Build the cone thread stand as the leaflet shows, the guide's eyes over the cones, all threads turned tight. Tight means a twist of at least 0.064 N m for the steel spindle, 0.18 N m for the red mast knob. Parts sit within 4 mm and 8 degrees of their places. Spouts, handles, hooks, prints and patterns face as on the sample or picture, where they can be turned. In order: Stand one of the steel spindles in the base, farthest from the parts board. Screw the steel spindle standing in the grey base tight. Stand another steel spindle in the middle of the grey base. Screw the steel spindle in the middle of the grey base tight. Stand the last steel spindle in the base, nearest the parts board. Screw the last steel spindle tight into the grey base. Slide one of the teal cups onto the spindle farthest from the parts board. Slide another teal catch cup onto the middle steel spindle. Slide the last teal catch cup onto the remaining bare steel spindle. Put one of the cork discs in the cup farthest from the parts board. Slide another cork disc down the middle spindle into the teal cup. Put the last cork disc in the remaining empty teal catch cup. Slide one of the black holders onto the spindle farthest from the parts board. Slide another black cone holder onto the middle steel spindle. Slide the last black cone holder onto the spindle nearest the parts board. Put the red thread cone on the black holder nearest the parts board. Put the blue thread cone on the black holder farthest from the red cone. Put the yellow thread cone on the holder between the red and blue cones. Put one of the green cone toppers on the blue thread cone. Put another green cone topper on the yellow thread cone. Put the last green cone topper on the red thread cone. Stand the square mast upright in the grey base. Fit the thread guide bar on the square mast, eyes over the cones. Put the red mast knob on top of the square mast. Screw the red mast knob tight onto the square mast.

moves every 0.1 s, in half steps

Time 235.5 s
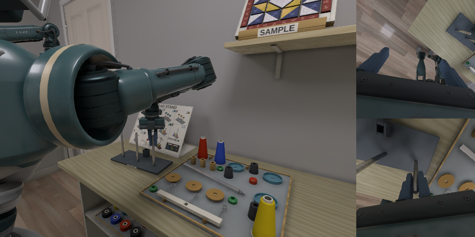C513 R470576438501600500599499486012e515496382 L353501463500600500598500480110e313466403

R501502496497614503500e498488499
R501502496499614504500
R501502496499614504500
R501502496499614504500
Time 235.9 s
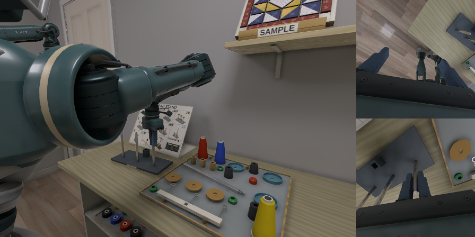C513 R471576438501600500556500417012e514494383 L353501463500600500598500480110e313466403

R498502496499614504500
R498502496499612504500
R500502497500612503500e494484500
R500502497500614503500
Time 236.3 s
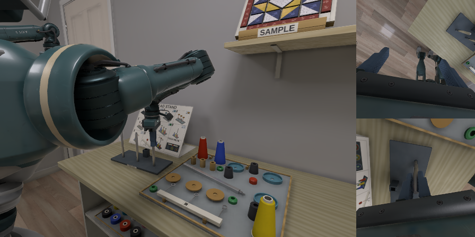C513 R471576437501600500477500403012e513492383 L353501462500600500598500480110e313466403

R498502499500606503510
R498502499500566503500
R500500500500524503500
hold
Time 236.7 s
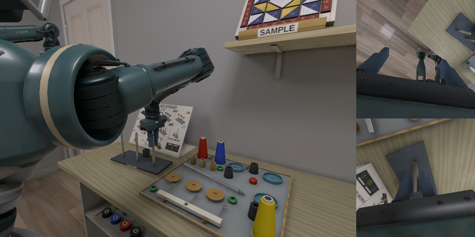C513 R471576437499600500440500420022e513490383 L353501462500600500598500480110e313466403

R500500500500500500500
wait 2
R500500500501454498500
R500500500501408498500
R500500500500388500500
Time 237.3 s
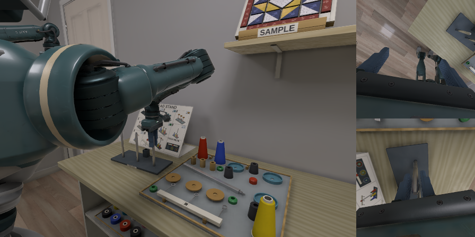C513 R470576437500600500469500405022e513492383 L353501462500600500598500480110e313466403

R500500500500388500500
R500500500501388498500
R500500500503388500500e504506498
R500500500501388498500
